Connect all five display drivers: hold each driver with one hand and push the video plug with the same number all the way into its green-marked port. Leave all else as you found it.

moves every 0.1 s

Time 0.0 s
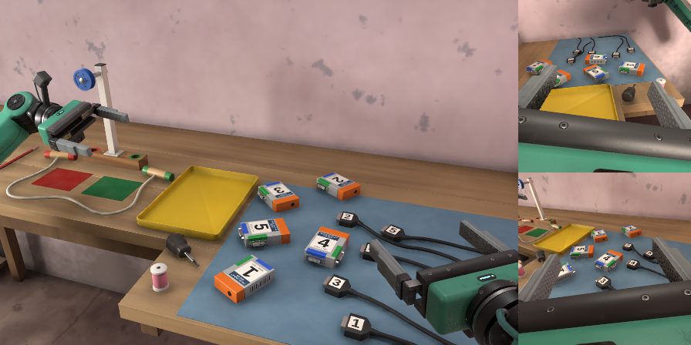C527 R546585361477507597597493523110e501639264 L423592460592507460460523411110e316636426

R499499499 L499499499
R495501503498499499500 L502500500503499501500
R487505509494497499500 L507503500508498501500
R478509516489495498500 L511505502512496502500
R472512521485493496500 L514506504516495503500
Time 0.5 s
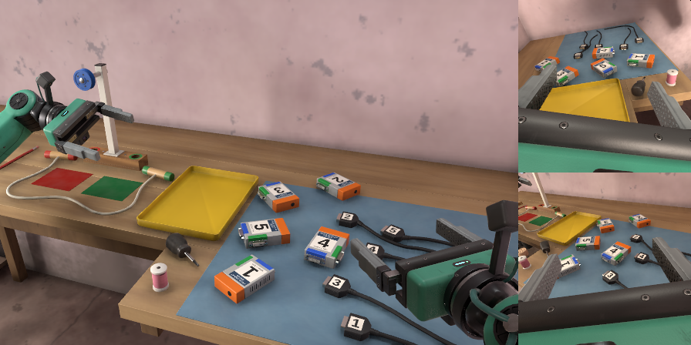C527 R540588366472519594595493530110e503637264 L427594461593514466463534414110e316635427

R469514523484492495500 L515505505518495504500
R468516523484492495500 L516505506518495504500
R468517523484492495500e512487517 L515504507518494504500
R468518524483492494500 L514502508519494504500
R468520524484492494500 L513501509519494504500
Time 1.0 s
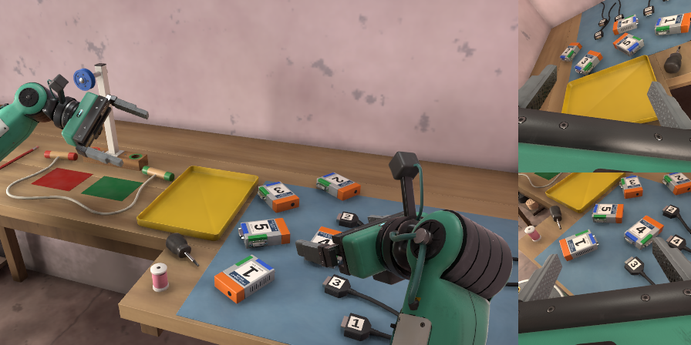C527 R523598380462549579589496545110e509629271 L435597465594530482467559426110e317631434

R468522524484492493500 L513499510519494504500
R468524524485492493500 L513497511518494504500
R469525523485492492500 L512496512518494504500
R468527523485492491500e504491532 L511495513519494504500
R469528523486492491500 L510493512518495504500
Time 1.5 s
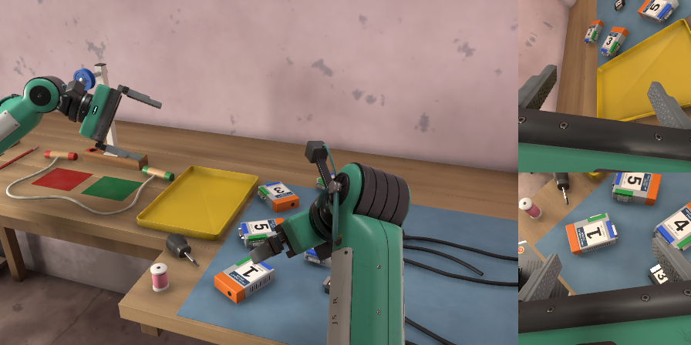C527 R506612393461573556581498559110e514623285 L442595472592539504469579447110e317624444

R470528522487492492500 L509492511517495504500
R472526521488493492500 L509491511516495503500
R477521517490494492500 L507491509514496502500
R482517512492496494500 L504492506511496502500
R489510507496498496500 L502494503507498501500
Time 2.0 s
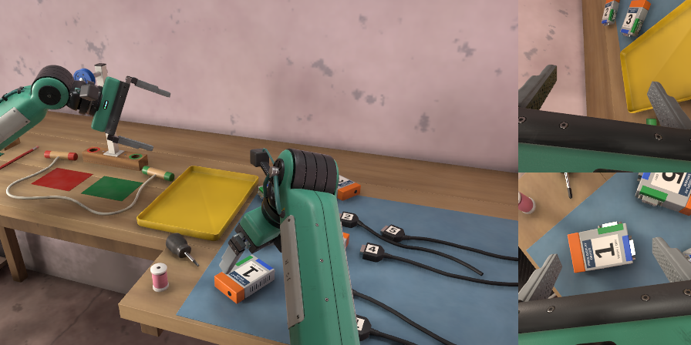C527 R494624403466587536574500568110e513619300 L446592477589541522468588466110e320619452

R495503502499499498500
hold
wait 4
L499499498
R499499498
hold
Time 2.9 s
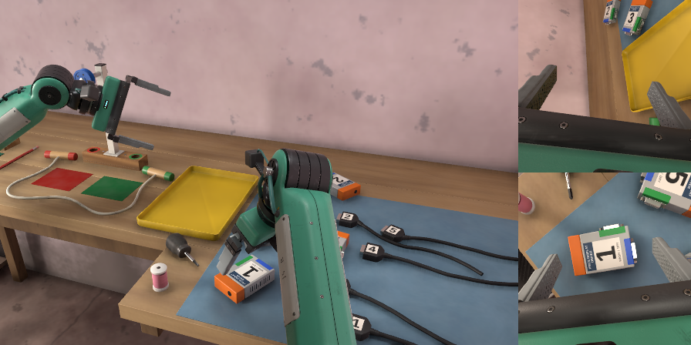C527 R493624403467588536573500568110e513619301 L446591477589540522468589467110e320619452

hold
R500501499 L500498498502500501500
R499511497500499500500 L500498498512505503500
R498523495 L499499499524511506500e493488502
R498526495500499501500 L499499499537517509500
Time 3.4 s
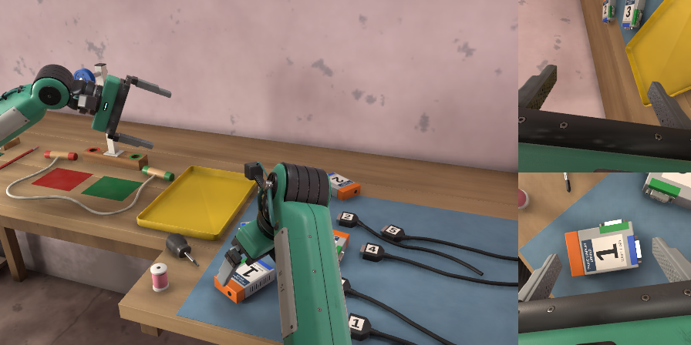C527 R493631402467588535573500569110e512621299 L446591477589541522460591493110e319616453

R499521497 L500499498545521512500
R500515499500500500500e494509498 L500499499548522512500e491481504
R500510499500500499494 L499499499549523512500
R499505499 L499499499548522512500
R499501499500500500475 L499499498548522512500e499494501
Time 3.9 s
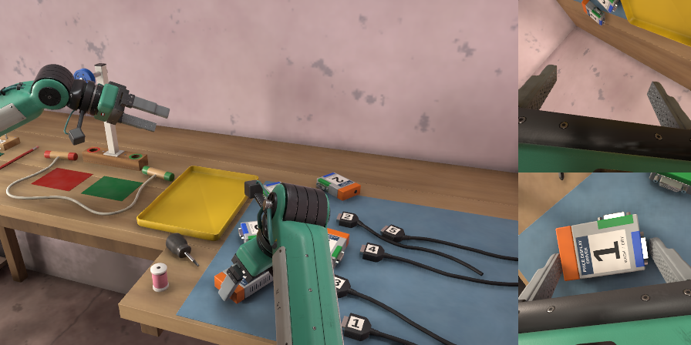C527 R492638402467587535572500569096e510626297 L446591477589541522459546579110e314608454

L500498498543520511500
L500498499535516509500
L499499499521509505500
L499499499507503502500
hold
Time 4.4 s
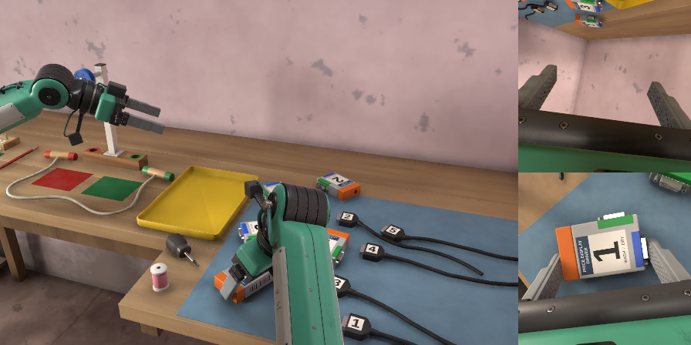C527 R492638402466588535572500569096e510626297 L446591477589541522474505596110e313605454

hold
R501493498500505500500 L505496502505500498500
R502489497500510500500 L511493505510501496500
R503490495501515500500 L517490507514503495500
R503496495501518500500 L519487508516503494500
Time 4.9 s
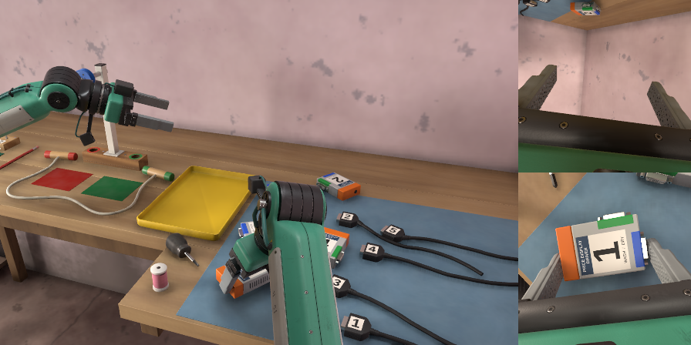C527 R494635401473587540583500556096e510626295 L452588480591532525476491597110e315605457

R504499495500519500500 L521484507518503493500
R503499495500519500500 L521484505518503492500
R503499495500519500500e494509494 L521483503518504491500
R504499495500519500500 L520482500517505491500
R504499495500519500500 L520482497517505491500
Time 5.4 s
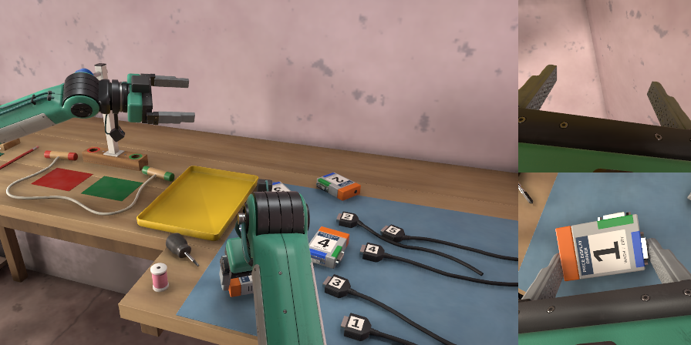C527 R496635399488588547597501523096e508630291 L463580482596510525480464591110e322604463

R504499494501520500500 L519483495517505491500
R503499495501519500500 L518483491516507491500
R503499495500519500500 L518484488516508491500
R503498495500519500500 L517487485515508491500
R504498495500519500500 L516488482515510492500
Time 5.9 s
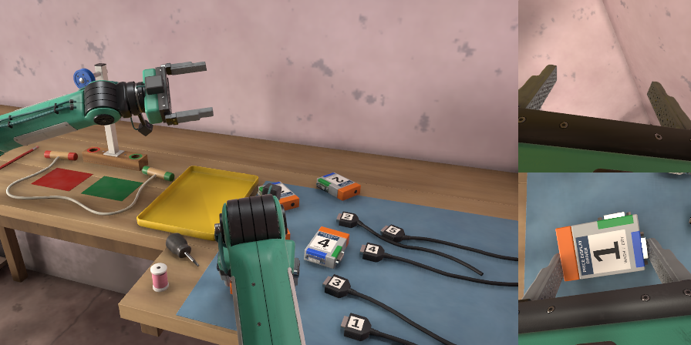C527 R498635397506587548599501487096e506633290 L474573476599488511484441579110e330605468

R503499495500519499500 L515491479514511493500
R503499495500519499500e505494502 L514494476514512494500
R503499496500519500500e515484499 L512497474514513494500
R505498495500519500500e518478499 L511500472513514496500
R504498495500519500500e517477500 L511504472513514497500
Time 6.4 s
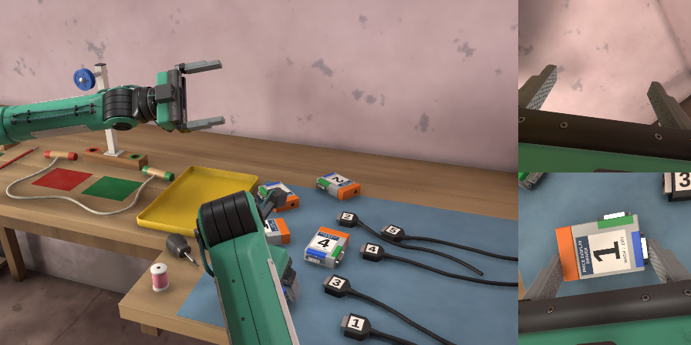C527 R500635395523588542588500453096e509628291 L481571464596478483494424565110e335597475

R503498495501519500500e516476503 L509507472513514497500
R503499495501519500500e515476504 L508511474514514498500
R503499495500519500500e514476506 L507513475515514499500
R503499496500516500500e510481507 L506513479513511500500
R502500496500512500500e507486506 L504514483511509500500
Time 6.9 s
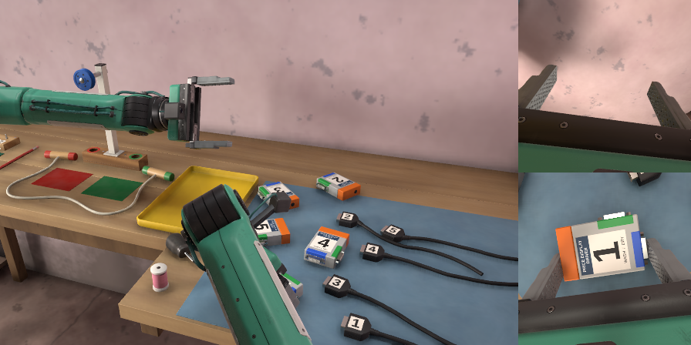C527 R502635393536587533568500427096e517616293 L486578451589483457505411545110e343583483

R501500496500510500500e505489505 L502514484511509500500e513488507
R501499497500509500500e504491505 L502516485512509501500e512501504
R501500498500508500500e502493505 L502520485514509502500e513510503
R501502499500505500500e503493502 L502522484514511501500e515514503
R500506499e503494499 L501522483514512499500
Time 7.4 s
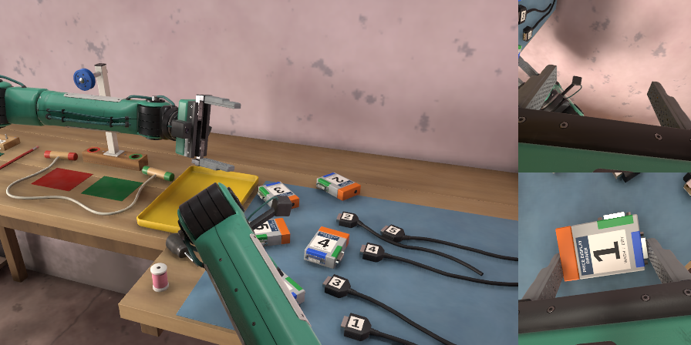C527 R503637392539588528558500418096e519611295 L487589443579496439511403520110e350584485

R499506498e502497498 L499520483514514498500
Re501499499 L496519483513515497500
L495516485511514497500
L494513486509513496500
L494508489506511496500
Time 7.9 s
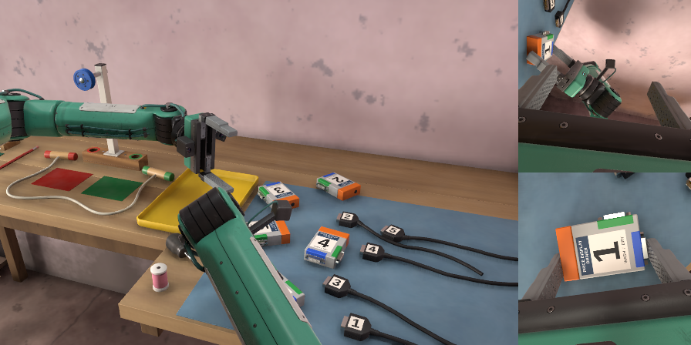C527 R503638392539588528558500418096e519611294 L485598436561506421507400498110e358592486

L494505490504509497500
L496502494502506498500
hold
hold
hold
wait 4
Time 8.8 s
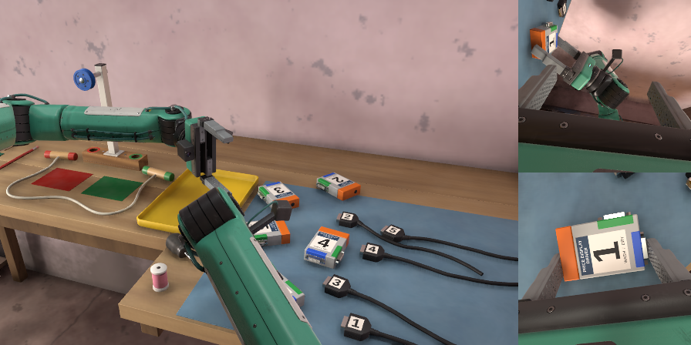C527 R503638392539588528558500418096e519611294 L484599434556506417504400495110e361595485

R500499499500500500514
hold
hold
hold
L500498498501500500500
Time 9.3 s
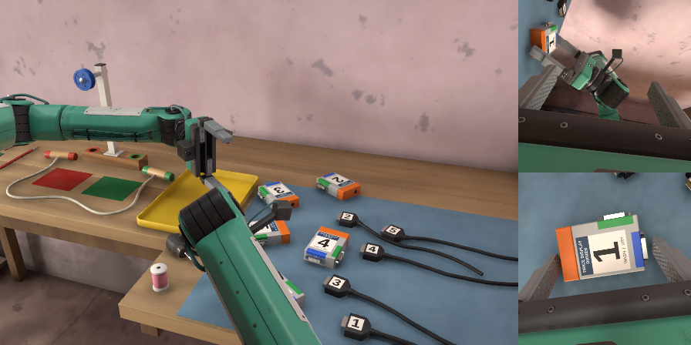C527 R503638392539588528558500418110e519611294 L484599434556507417504400495110e360595485

hold
hold
L499499499
hold
R499494499e503493501 L500499498501500501500
R499482499e510475504 L501500495504499502500
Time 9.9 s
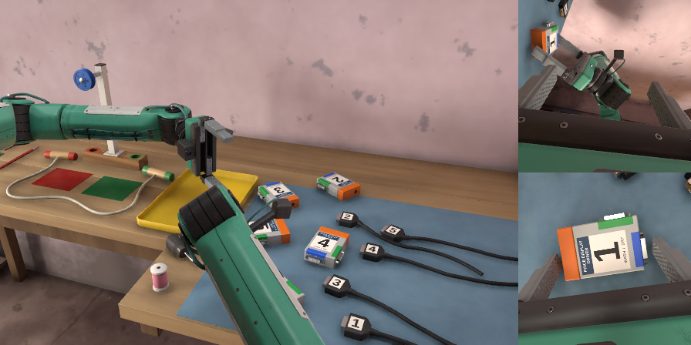C527 R503636392539588528558500418110e520609295 L485599434556509417506400493110e361594486

R500473499501498500500e515461502 L502501491507498502500
R503475497501494500500e514463495 L503502488510497503500
R506484495500489500460e510477486 L505502487512496504500
R509491494500485500460 L505502487512496505500
R510494493500482500460 L505503487512497505500
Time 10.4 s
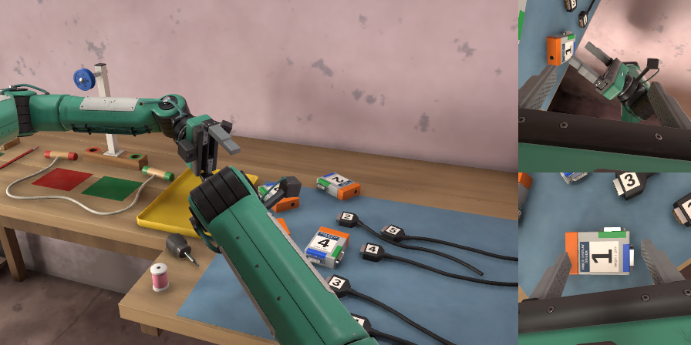C527 R506627390534587535572500430074e526595289 L487601428559528424513404475110e363590487

R510495493500481499472 L505503487512497504500
R510496494501481499500 L504503487513497504500
R510497494501481500500 L504503486513496504500
R511497493500481500500 L505503486513496504500
R511496493500481500500 L505504486512497504500
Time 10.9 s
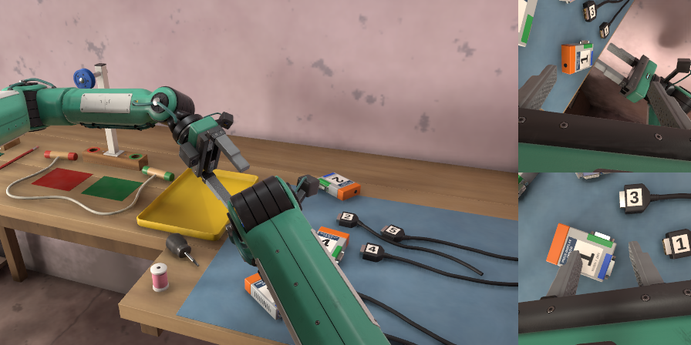C527 R512626387520587545591499460057e528592276 L490603421561549437522414455110e369587489

R510496493500481500500 L504505487512497504500
R510497493501481500500 L504505486512496504500
R510498493501481500500 L505505487513496504500
R510498493500481500500 L505506487513497504500
R511498493500481500500 L505506486512497504500
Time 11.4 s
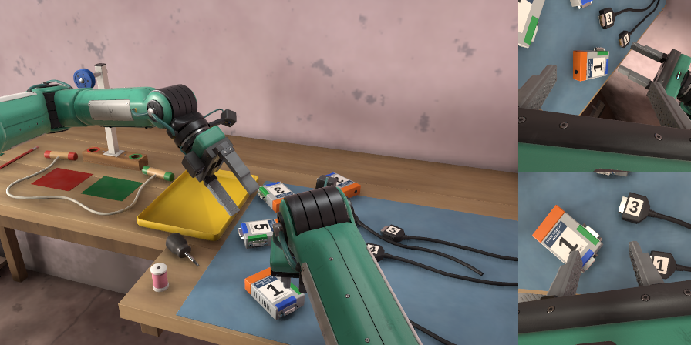C527 R517625384503587549600500494057e528590266 L493607415560566454531428438110e381588489

R510498494501481500500 L505506486512496504500
R510499493501481500500 L505507487513496504500
R510499493500481500500 L505507487513497504500
R510500494500481500500 L505508487512497504500
R510500494500481499500 L504508487512497504500
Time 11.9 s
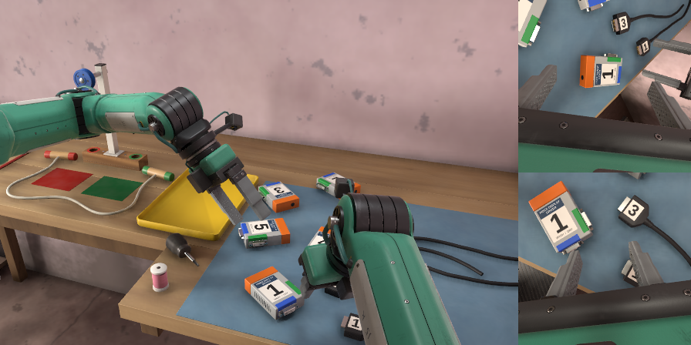C527 R523625381485586548596500529057e527590263 L496611408557578474540446426110e399591487

R509500493500481499500 L504508486513496504500e540499491
R509500493500481500500 L504508486513496504500
R510501493500481500500 L505509487513497504500
R510502494500480500500 L505510487513497504500
R510502494500480500500 L505509487513496504500
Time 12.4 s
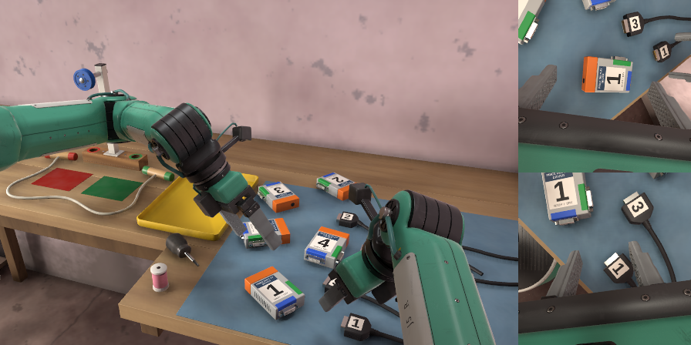C527 R529626378469586540579500561057e527590265 L499616401552585498548468419110e420591481

R510502494500481500500 L504509487512496504500
R509502494500482500500 L504509487512497503500
R509502494500481500500 L504510487513497503500
R509502494500482500500 L504510488513497503500
R509502494500483500500 L504510489511497503500e530494479
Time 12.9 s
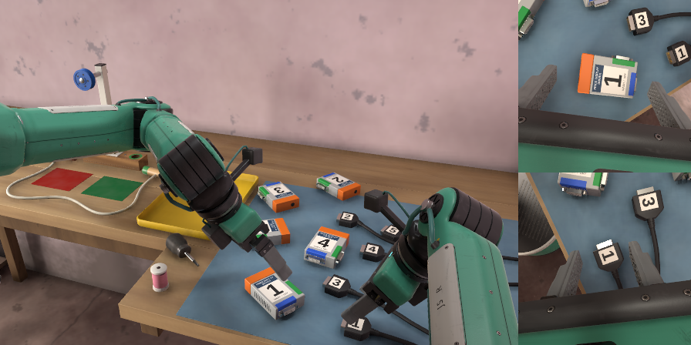C527 R534627375457586528554500584057e528590271 L501622395547586520555490417110e439591470

R507502495500485500500 L504508490509497503500e526487483
R505501497500488500500 L502505492508497502500e522486485
R503500498500492500500 L501504494505498502500e515489489
L500502497502500501500e506496495
hold
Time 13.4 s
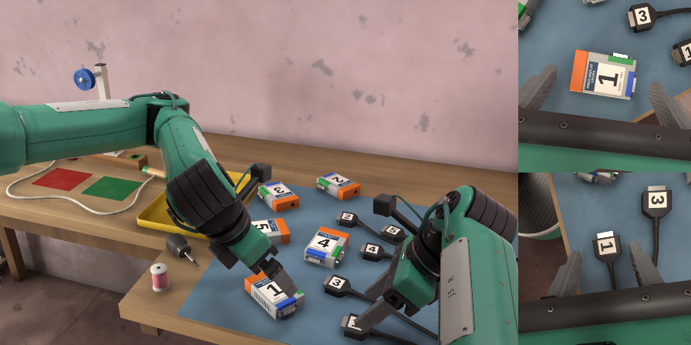C527 R537628374453585521540500591057e528590276 L503624392543585530557500418110e449585463

L498499500500500500500
hold
hold
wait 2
L499500501
hold
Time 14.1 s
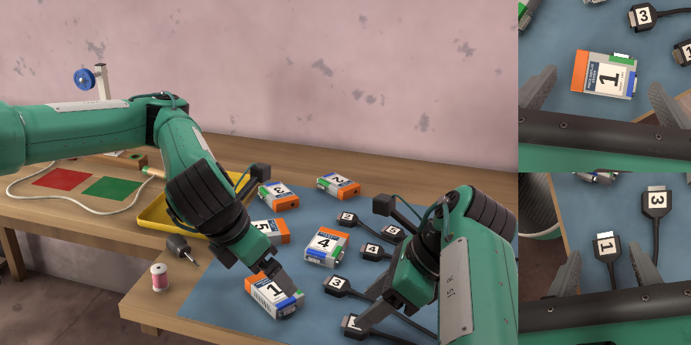C527 R537628374453586521541500591057e528590276 L503625392543585530558500418110e449585463

L499500500
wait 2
R499506501500499500500 L502511499500501500500e501493500
R498514502 L504522499e501494500
R498519502 L503525500500501499500e499502500
R499518501 L501521500
